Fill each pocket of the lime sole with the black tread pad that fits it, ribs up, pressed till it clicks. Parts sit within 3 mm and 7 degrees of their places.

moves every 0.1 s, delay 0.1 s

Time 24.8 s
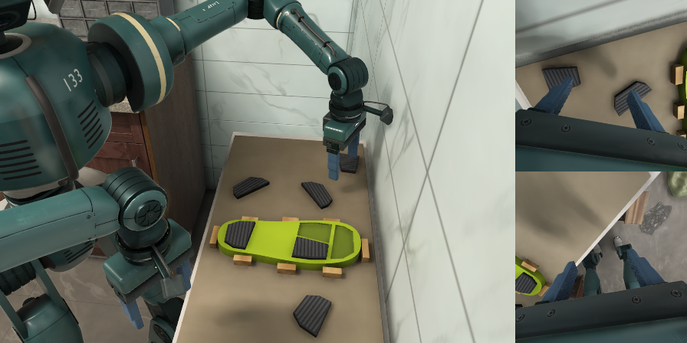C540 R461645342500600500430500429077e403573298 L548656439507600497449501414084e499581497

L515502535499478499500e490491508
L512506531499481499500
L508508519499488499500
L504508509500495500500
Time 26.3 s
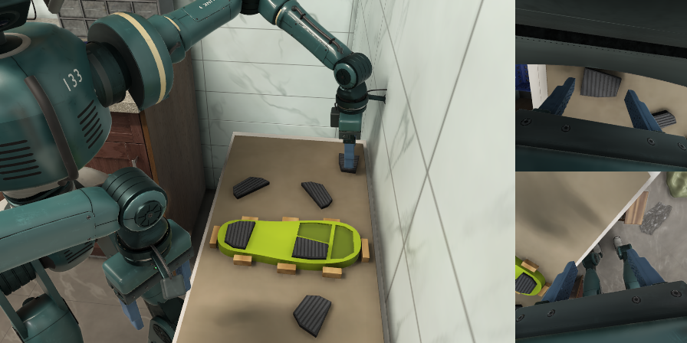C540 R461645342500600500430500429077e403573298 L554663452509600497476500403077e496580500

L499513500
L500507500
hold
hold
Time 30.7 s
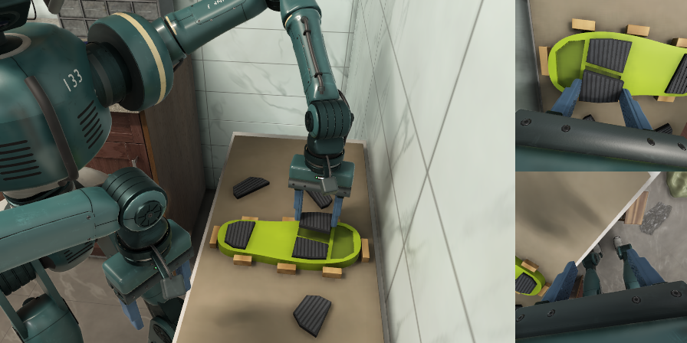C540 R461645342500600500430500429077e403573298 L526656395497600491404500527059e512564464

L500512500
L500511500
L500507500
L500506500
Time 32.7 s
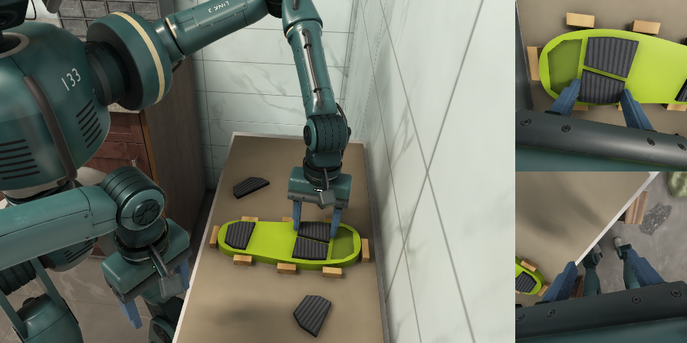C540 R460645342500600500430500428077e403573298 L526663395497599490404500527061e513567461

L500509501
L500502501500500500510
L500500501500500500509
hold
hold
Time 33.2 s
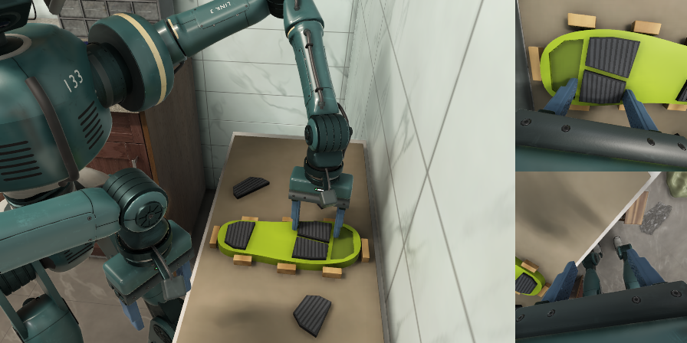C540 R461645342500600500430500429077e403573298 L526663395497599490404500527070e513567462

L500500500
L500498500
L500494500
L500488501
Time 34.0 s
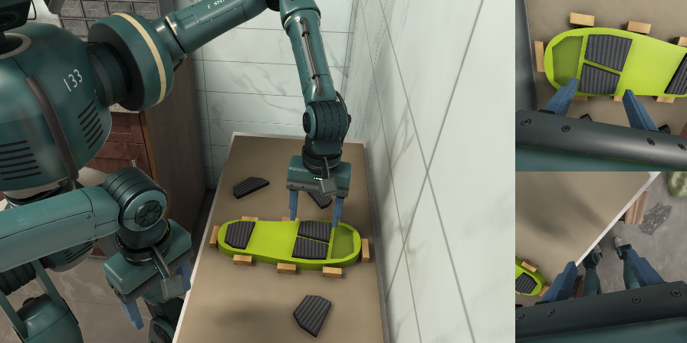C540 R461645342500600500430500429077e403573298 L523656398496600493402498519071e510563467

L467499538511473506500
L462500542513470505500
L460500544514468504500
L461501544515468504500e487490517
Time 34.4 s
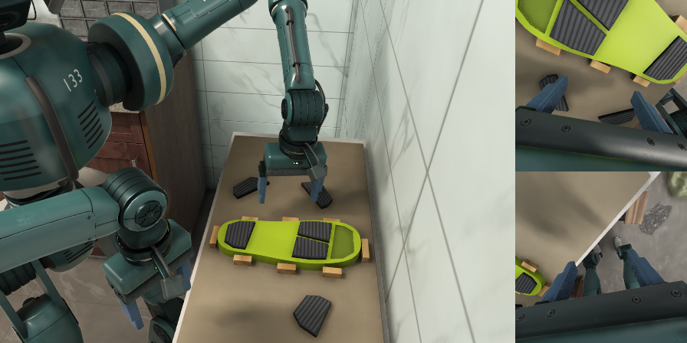C540 R461645342500600500430500429077e403573298 L509655415489599507403491477105e505560476

L464502541514471503500
L470504534512476501500
L478506525510482500500
L489507513506490500500
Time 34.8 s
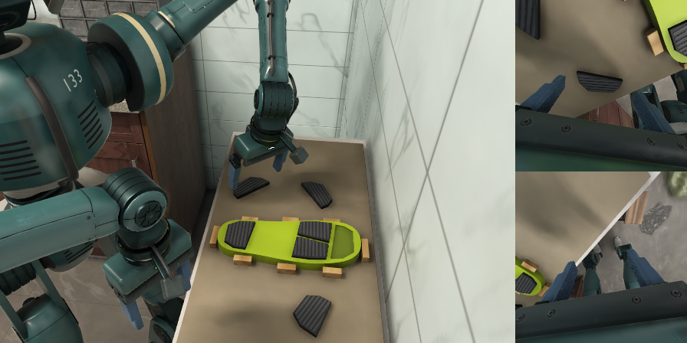C540 R461645342500600500430500429077e403573298 L496656430482597518419496442105e502558480

L495507505
L498505502
L500503501501500500500
hold
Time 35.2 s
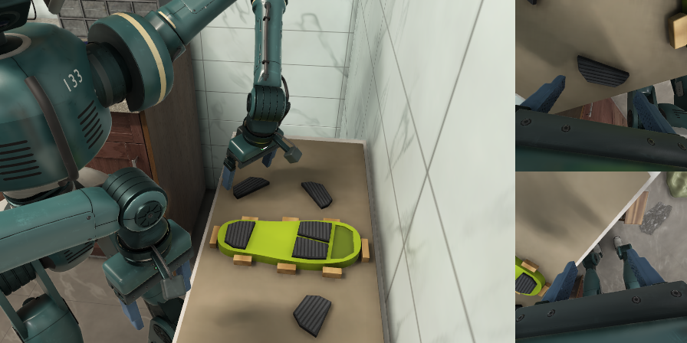C540 R461645342500600500430500429077e403573298 L492659434481596522424500435105e502558479

L501500499500500500500
hold
L500500500
hold
hold
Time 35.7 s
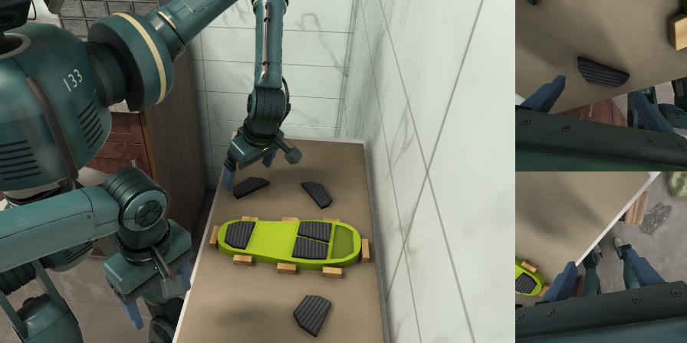C540 R461645342500600500430500429077e403573298 L493659434481596522424500434105e502558479

L500503500500500500493
L500507499
L500513499500500500496
L500517499
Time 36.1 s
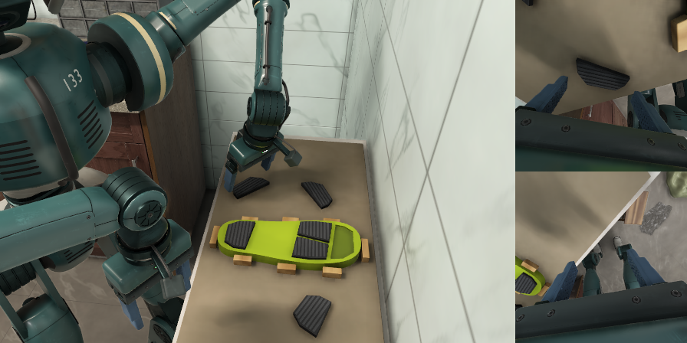C540 R461645342500600500430500429077e403573298 L493662434481596522425500434095e504559477

L501513499
L501507500
hold
hold
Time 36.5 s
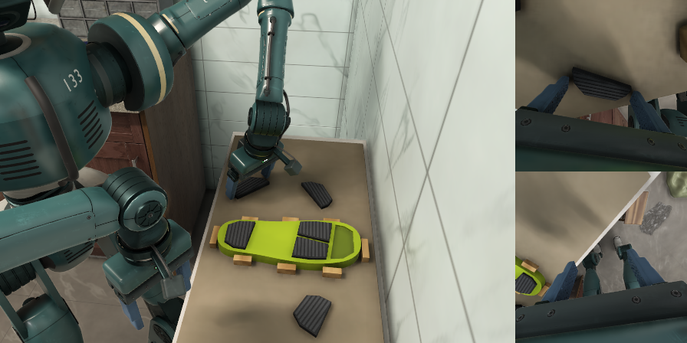C540 R461645342500600500430500429077e403573298 L493666434481596522424500434095e506561475

L500500500500500500493
hold
L500500500500500500493
L500500500500500500493
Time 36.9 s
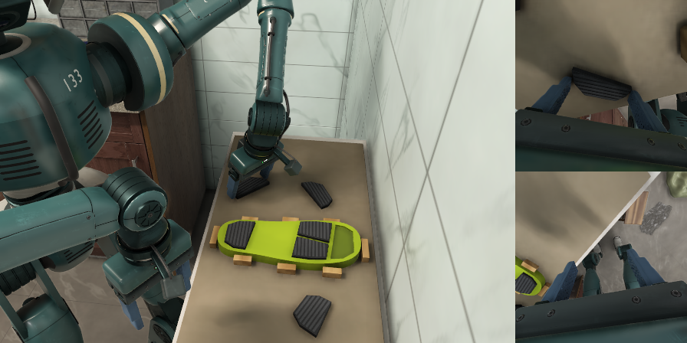C540 R461645342500600500430500429077e403573298 L493666434481596522424500434084e506561475

L500500500500500500493
hold
L499500500500500500493
hold
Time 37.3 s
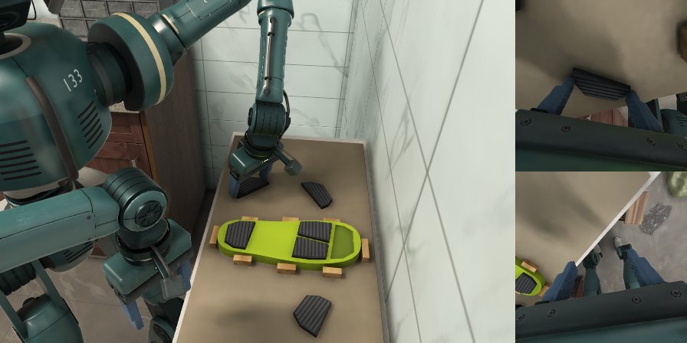C540 R461645342500600500430500429077e403573298 L493666434481596522424500434080e506561475

L500500500500500500493
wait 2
L500496500
L500490500
L500480500
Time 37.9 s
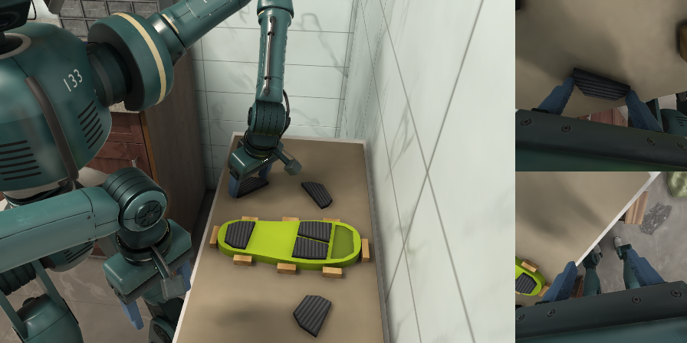C540 R461645342500600500430500429077e403573298 L493665434481596522424500434079e505560477

L500471500500501500500
L502472498499504500500e486486510
L506479495498509500500
L512489488496518501500
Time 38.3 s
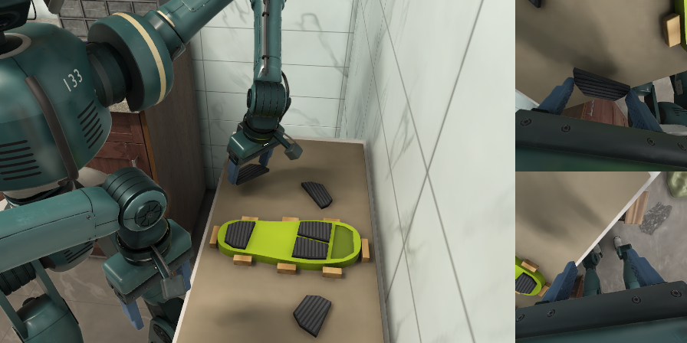C540 R461645342500600500430500429077e403573298 L494654433482596522422499438079e499555481

L518497482493526500500
L523500478492532499500
L526500476492537499500
L527500475493539498500
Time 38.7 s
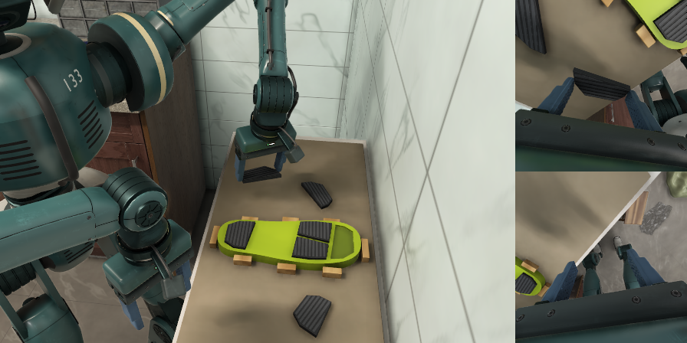C540 R461645342500600500430500429077e403573298 L500652426489598518405495469079e502557479

L527500475493539497500
L526500475495539497500
L527500474496540496500
L527500474497539496500
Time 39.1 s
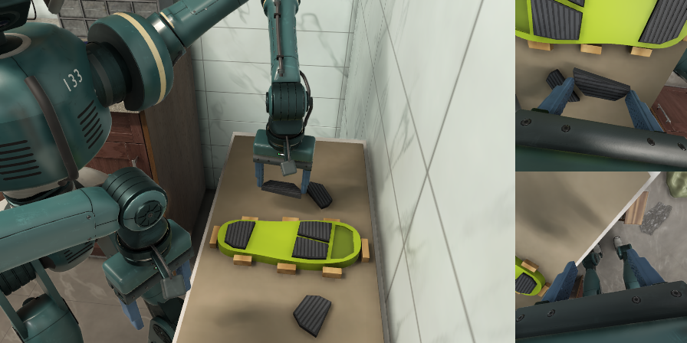C540 R461645342500600500430500429077e403573298 L512652415501599512404497529079e506559472

L526500475499539495500
L526499475500539494500
L526499475501540494500
L526500475502539493500
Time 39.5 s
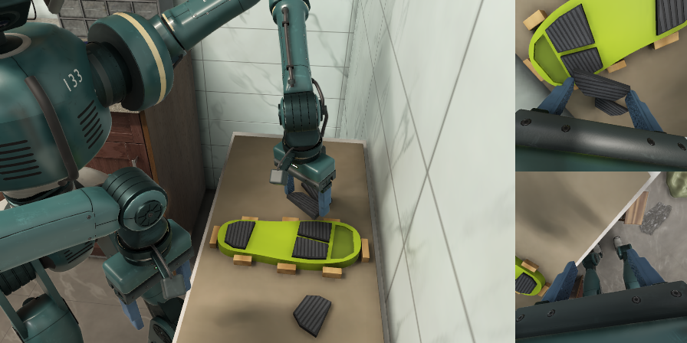C540 R461645342500600500430500429077e403573298 L524652403513599505438504578079e509559464

L526500476503538492500
L524500477504535493500
L521502480504530493500
L515504486503521495500
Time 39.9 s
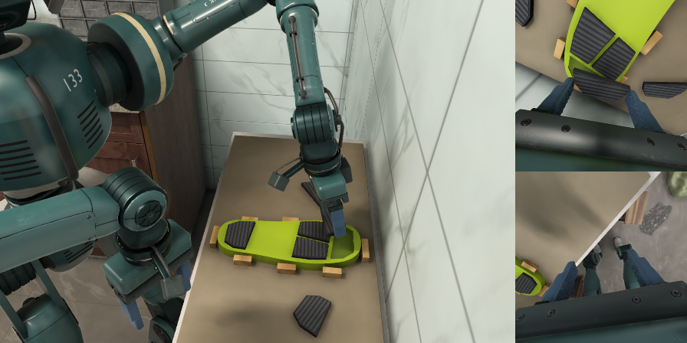C540 R461645342500600500430500429077e403573298 L536652391526597498497503600079e511560454

L508505492502512497500
L503505497501506498500
L501504500
hold
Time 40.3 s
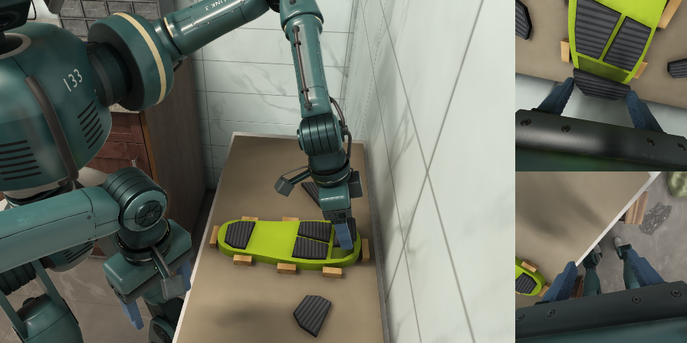C540 R461645342500600500430500428077e403573298 L539654387529595496514500599079e512561452

hold
hold
L499502500
L499505500500499500500
L499510500
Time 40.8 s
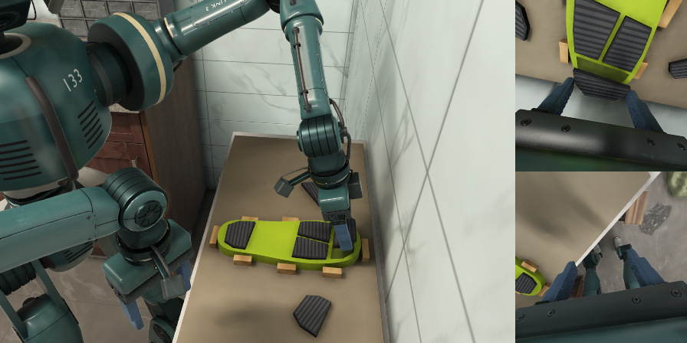C540 R461645342500600500430500429077e403573298 L539655388529595496514500599079e512562452

L500513500
L500511499
L500508499
L500506500
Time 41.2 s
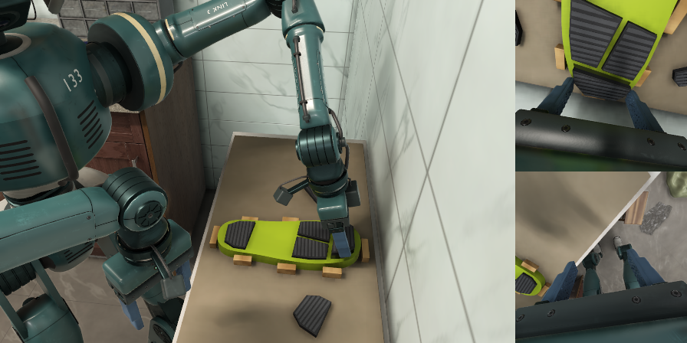C540 R461645342500600500430500429077e403573298 L539660387529595496513500599081e513564450

L500504500
L500503500
L500502500
hold
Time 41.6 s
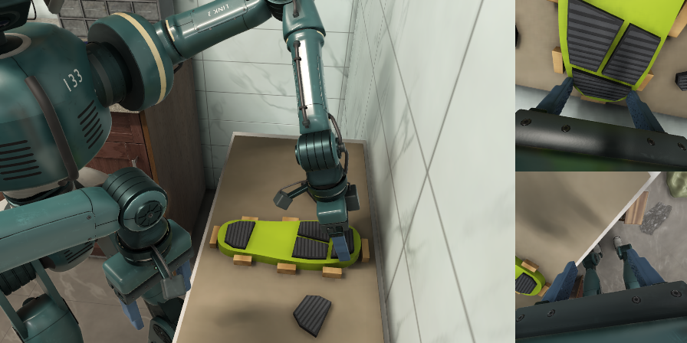C540 R461645342500600500430500429077e403573298 L539662387530595496513500599082e513564449

hold
L500502500
L500504500
L500507500
L500511500
L500516500
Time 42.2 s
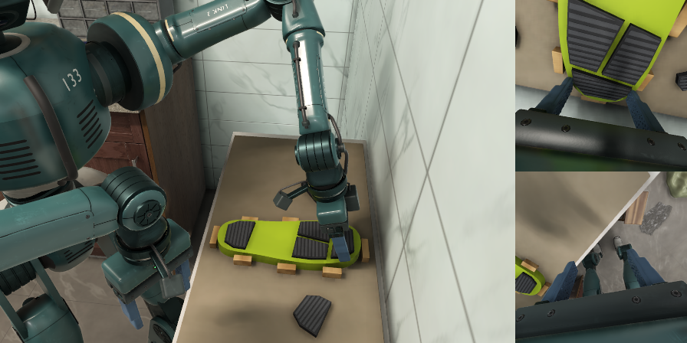C540 R461644342500600500430500428077e403573298 L539662387530595496513500599082e514564449

L500519501
L499520501
L499520501
hold
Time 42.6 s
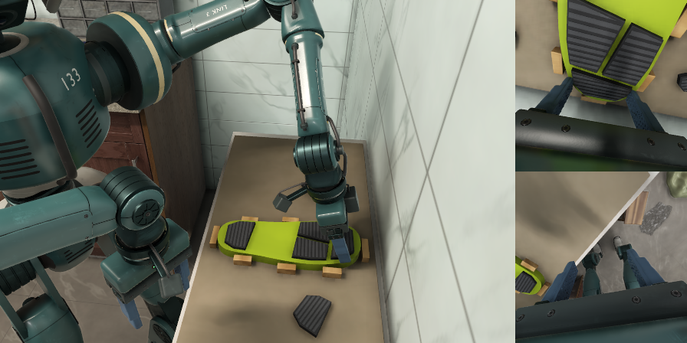C540 R460645342500600500430500428077e403573298 L539663387531595496513500599082e514565448

hold
L499509501
L499501501500500502510
L498500501500500502500
hold
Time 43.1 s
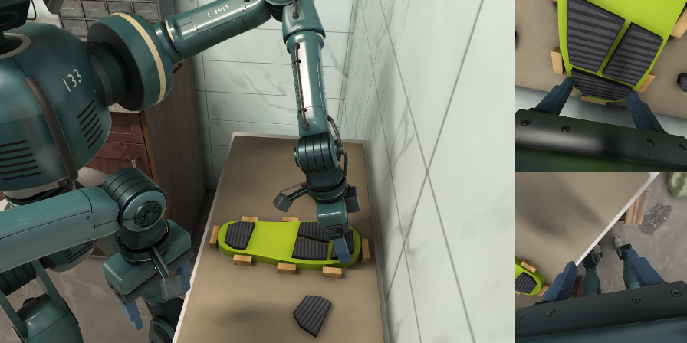C540 R461645342500600500430500429077e403573298 L539662387530595496513500599086e513564448

hold
L500500500
L500498500
L500494500
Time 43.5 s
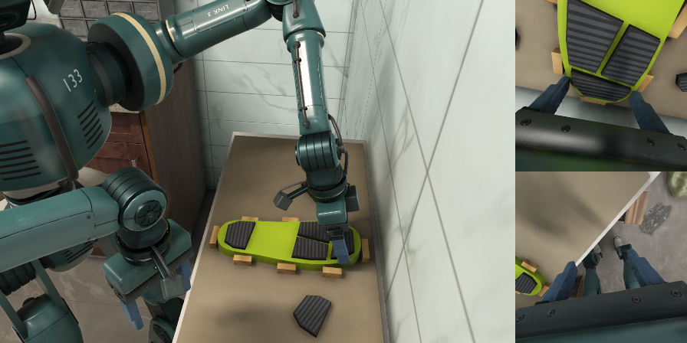C540 R461645342500600500430500429077e403573298 L539662388529596496513500599092e513564449

L501491500
L501492500
L500496500
L500499500
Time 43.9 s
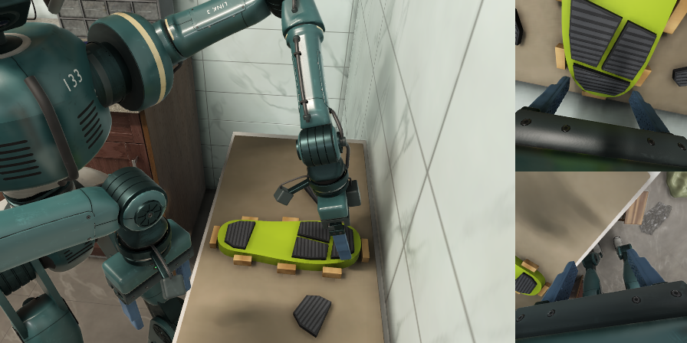C540 R461645342500600500430500429077e403573298 L539659388529596496513500599092e513563450

hold
L500500500500500500460
L500500500500500500460
L500500500500500500462
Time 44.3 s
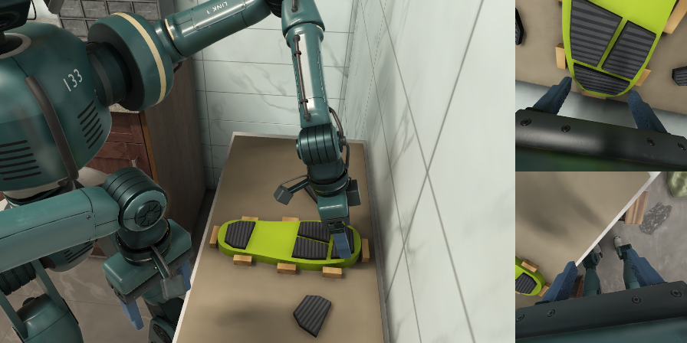C540 R461645342500600500430500429077e403573298 L539659387529596496513500599078e513563450

hold
hold
hold
hold
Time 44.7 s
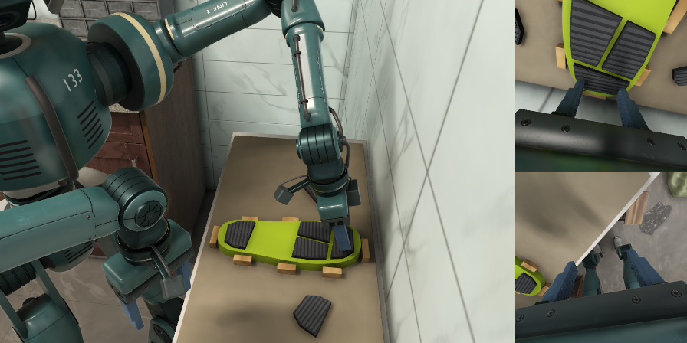C540 R461645342500600500430500429077e403573298 L539659387529596496513500599049e513563450

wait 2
L500501500
L500502500
L500505500
L500507500
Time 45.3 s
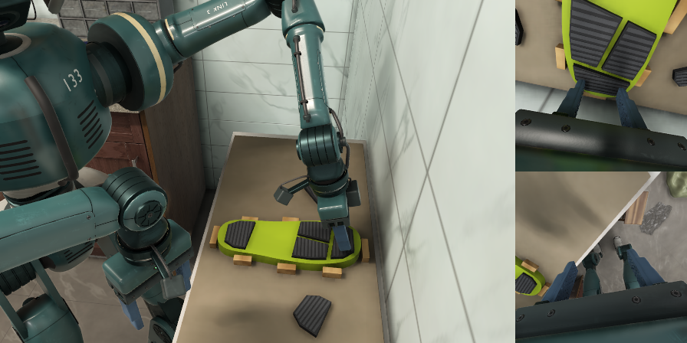C540 R461645342500600500430500429077e403573298 L539660387529596496513500599049e513563450

L500510500
L500513500
L500517501
L500520501
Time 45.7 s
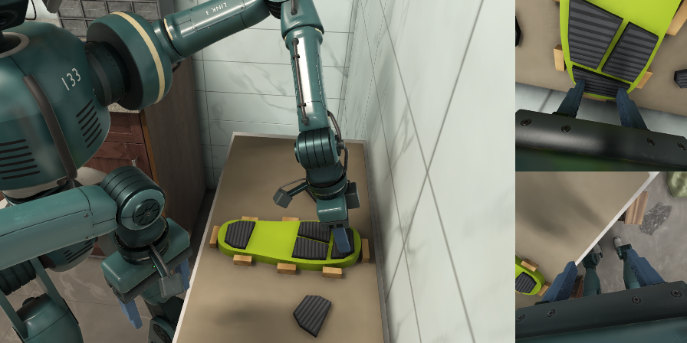C540 R460644342500600500430500428077e403573298 L539660387531595496513500599049e513564449

L500521501
hold
hold
L500510501
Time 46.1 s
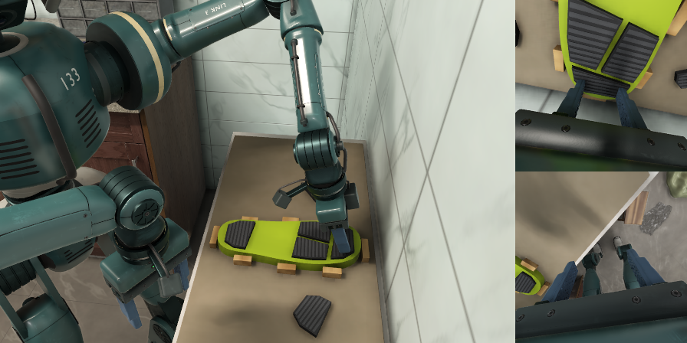C540 R460645342500600500430500428077e403573298 L539661387531595496513500599049e513564449

L500501501
L500496501
L500491500
L499478500
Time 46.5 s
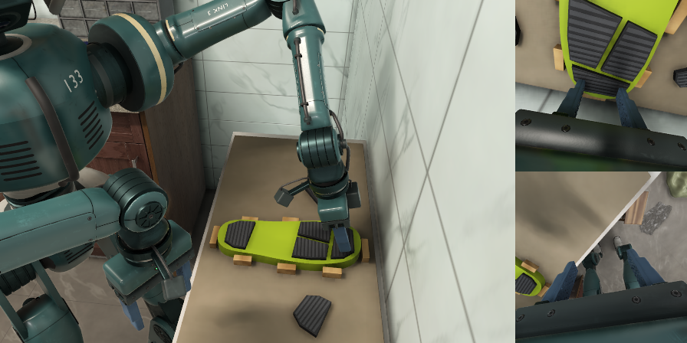C540 R461645342500600500430500429077e403573298 L539660388529596496513500599049e513563450

L500468501
L501464505
L503466512500500500540
L507476525500500500540
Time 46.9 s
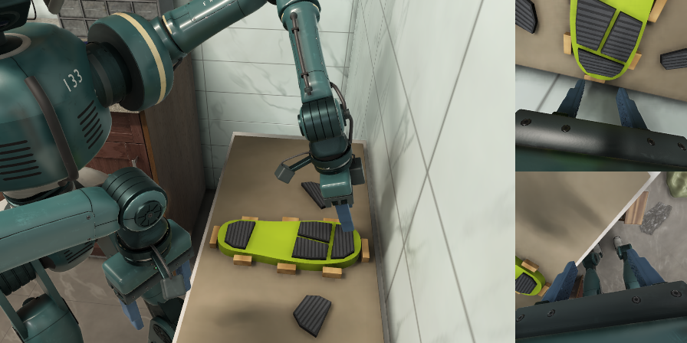C540 R461645342500600500430500429077e403573298 L540644390529596496513500599051e509557458

L510487538500500499540
L513495547500500499540
L514499550500500499540
L511501544
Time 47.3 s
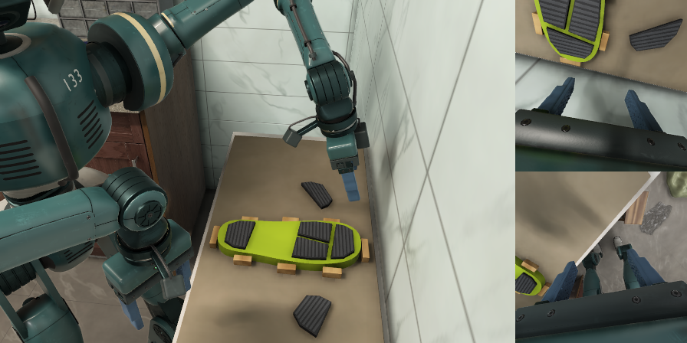C540 R461645342500600500430500429077e403573298 L546640410530595495513501599087e505563479

L508501534
L505501520
L503501509501500500500
hold
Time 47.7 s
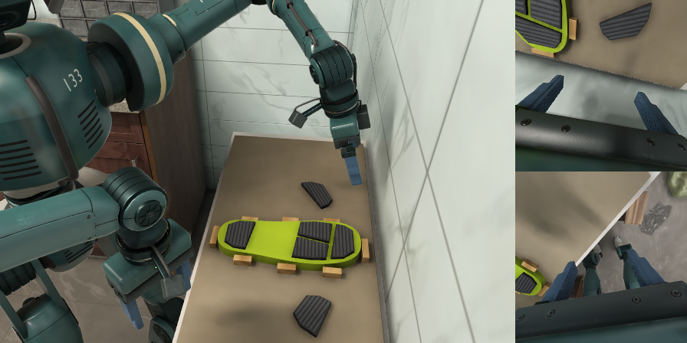C540 R461645342500600500430500429077e403573298 L548640419531595495514501599109e502570489

L500500501
L500500501
hold
hold
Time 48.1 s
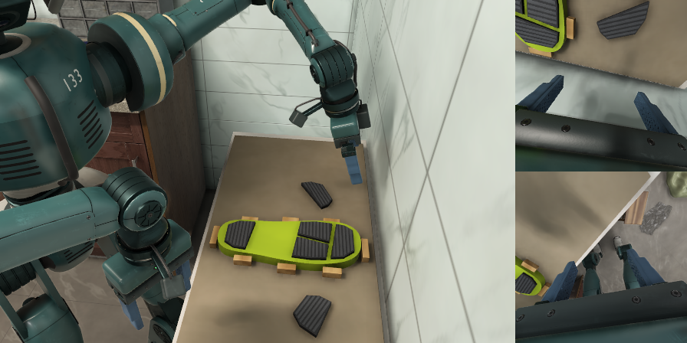C540 R461645342500600500430500429077e403573298 L548640420531595496514500599109e502570489

hold
hold
hold
hold
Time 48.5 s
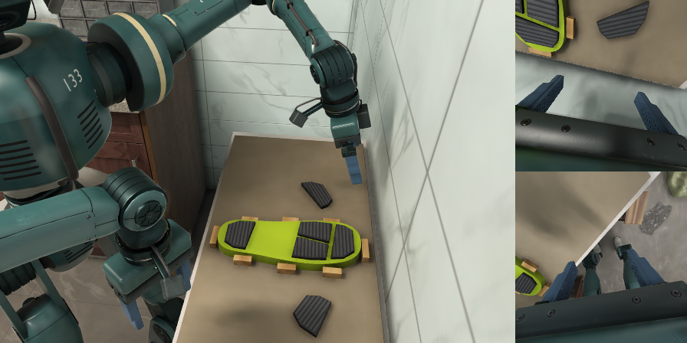C540 R461645342500600500430500429077e403573298 L548640420531595496514500599109e502570489

hold
hold
hold
hold
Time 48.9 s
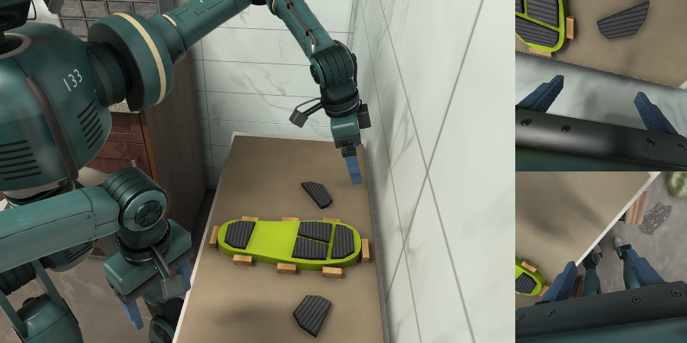C540 R461645342500600500430500429077e403573298 L548640420531595496514500599109e502570489

done
